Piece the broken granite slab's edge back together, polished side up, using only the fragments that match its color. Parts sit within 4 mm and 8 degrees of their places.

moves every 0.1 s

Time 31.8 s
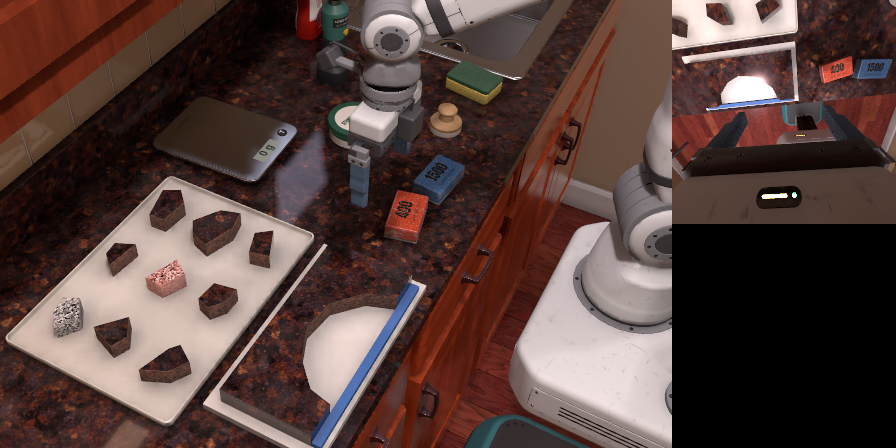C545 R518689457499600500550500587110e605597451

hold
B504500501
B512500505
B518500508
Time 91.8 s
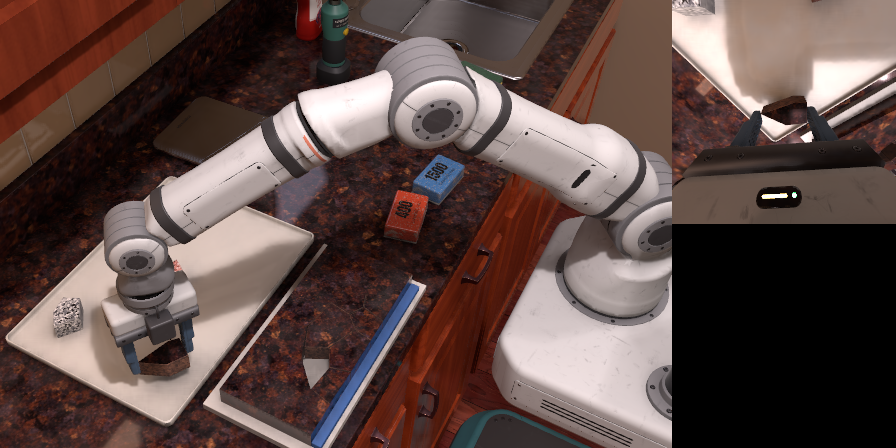C545 R445736417499600499587501549065e528639436

R515471499500492500500
R528479499500485500500
R541488498500477500500
R550495498500472500500
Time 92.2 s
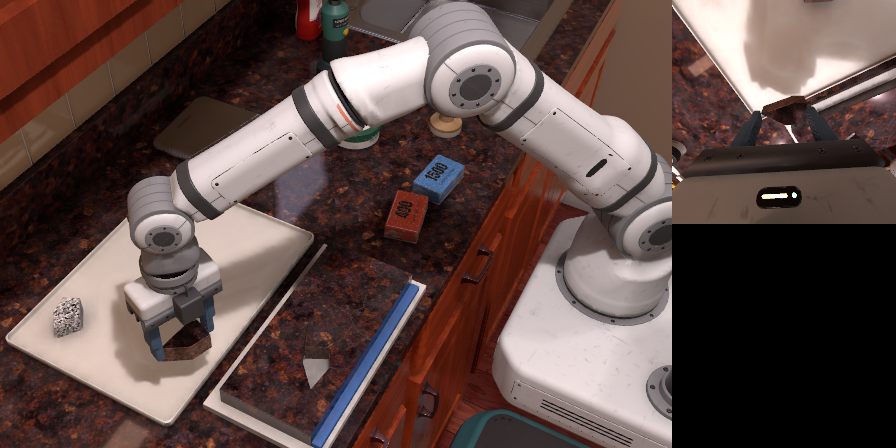C545 R456727417499600499574501567065e537627437

R553498498500470500500
R554499498500469499500
R555499498501469499500
R553499498501470499500
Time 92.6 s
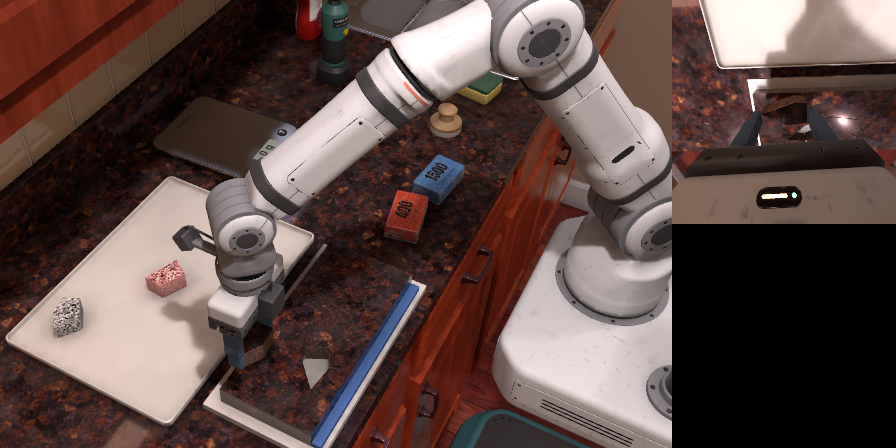C545 R479727416499600499537501593065e552615438

R550499498500472499500
R540503499500478499500
R526507499500485500500
R513509499500492500500
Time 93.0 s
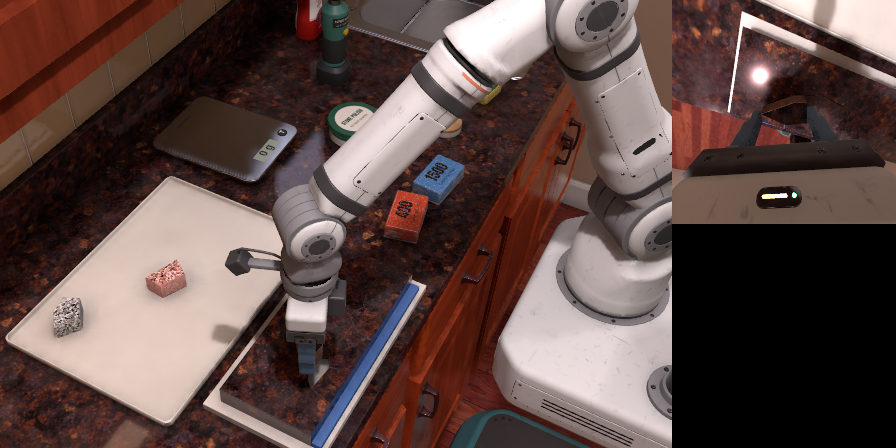C545 R496728415499600500504500600065e562609438

R505508500500497499500
R501505500
hold
hold
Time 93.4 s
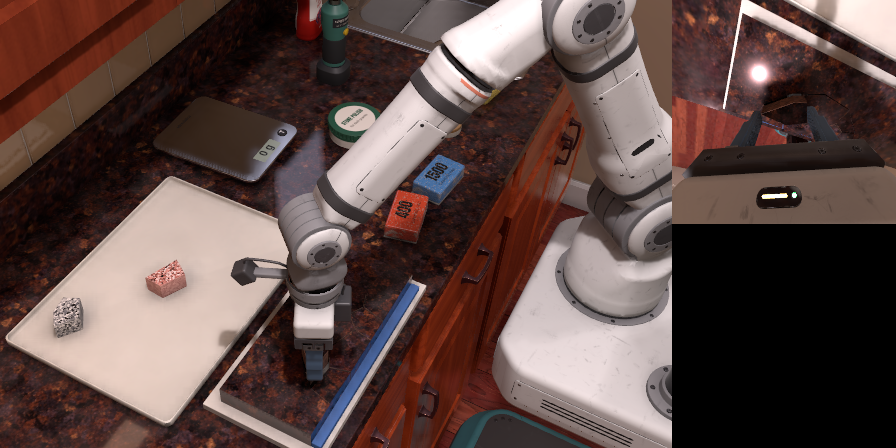C545 R497731415500600500502500600065e561609438

hold
R501501500
R501502499
R501503499
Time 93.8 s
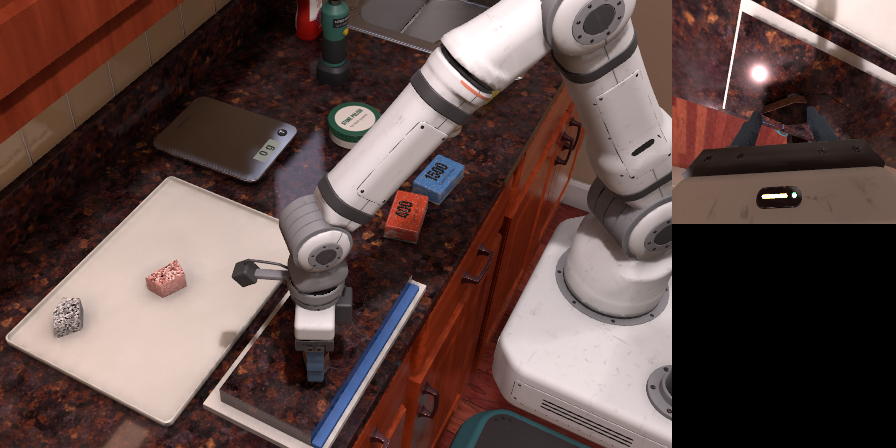C545 R497732415500600500502500600065e561609438

R500504500
R500508501
R500511500
R500512500
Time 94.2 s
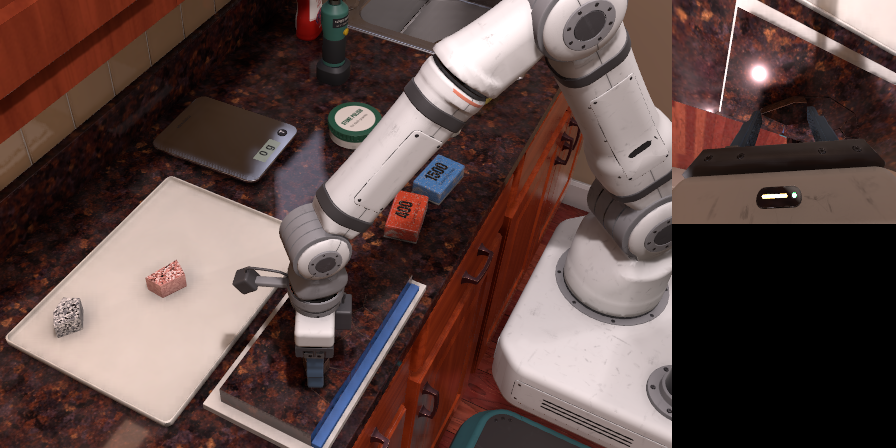C545 R497736415500600500502500600065e559611437

R500511500
R500508500
R500505500
R500502500
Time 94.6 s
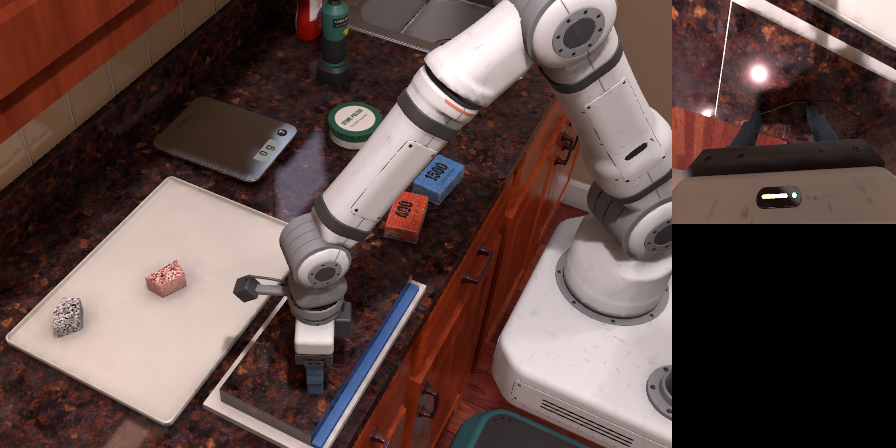C545 R497739415500600500502500600065e557612436

hold
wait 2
R500501500500500500510
R500501500501500500504
hold
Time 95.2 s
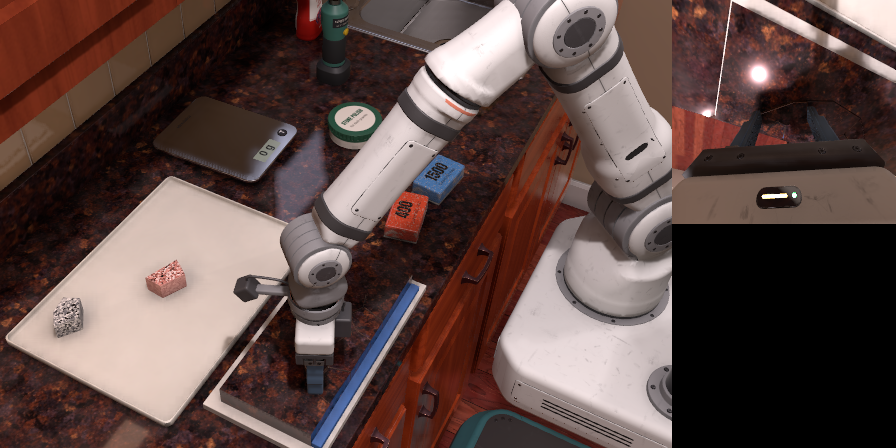C545 R497739415500600500502500600068e557612436

hold
hold
hold
hold
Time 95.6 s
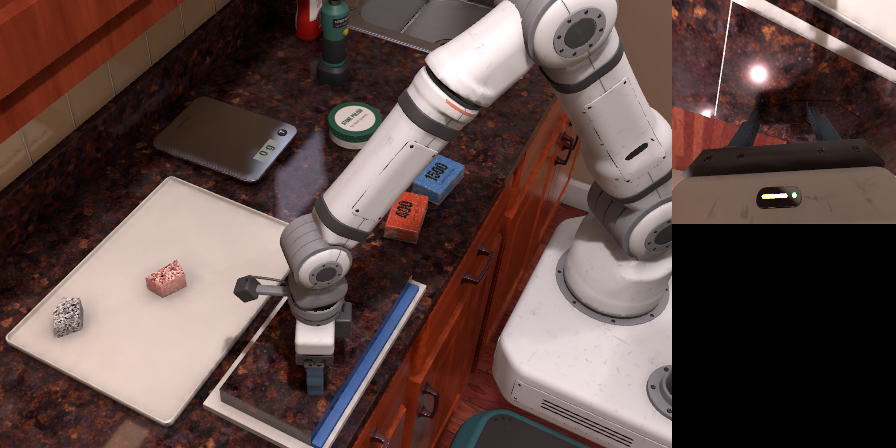C545 R497739415500600500502500600070e557612436

hold
hold
R500497500
R500491500
R500482500
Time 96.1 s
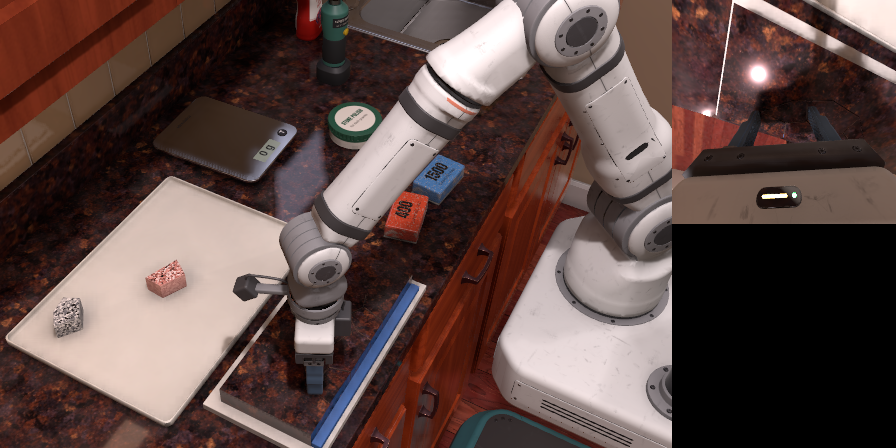C545 R497737415500600500502500600069e558612436

R501476500
R500473500
R500473500
R500477500
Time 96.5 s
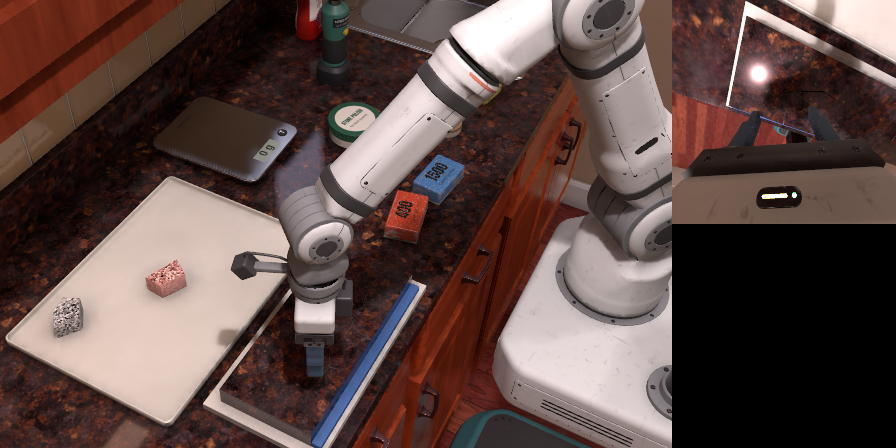C545 R497726415500600500502500600069e564608439

R500483500
R500491500
hold
hold
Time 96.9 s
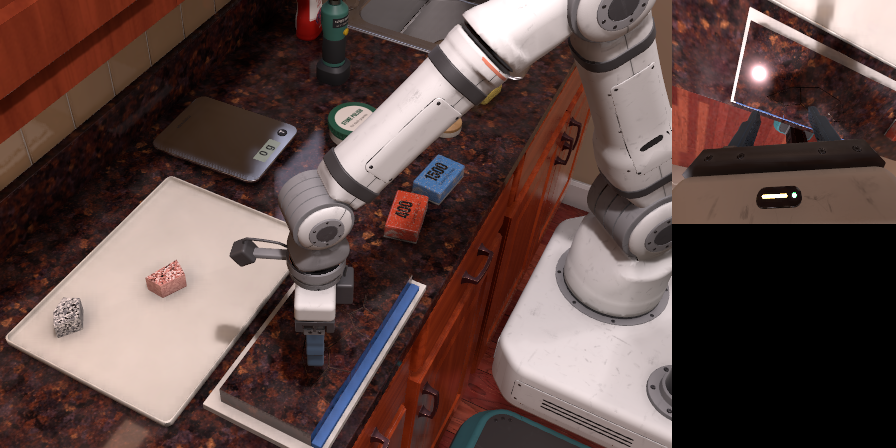C545 R497722415500600500502500600069e567606439

hold
hold
hold
hold
